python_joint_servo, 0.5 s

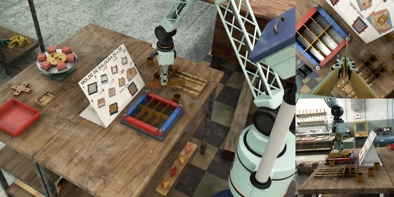R joints 14 33 118 -2 29 -51, 672 -164 132, 1 -2 -100, 63 -78 2, 2. Torso joints 166. Base. Camera -55 1171 1403, 39 -62 -68, -85 -53 0
arm.servo_j([0.243, 0.568, 2.057, -0.032, 0.504, -0.893])
arm.gripper.move(0.002)
torso.move(0.166)
base.move(0.000, 0.000, 0.000)

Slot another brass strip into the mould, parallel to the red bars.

arm.servo_j([0.089, 0.554, 2.106, 0.002, 0.483, -0.180])
arm.gripper.move(0.000)
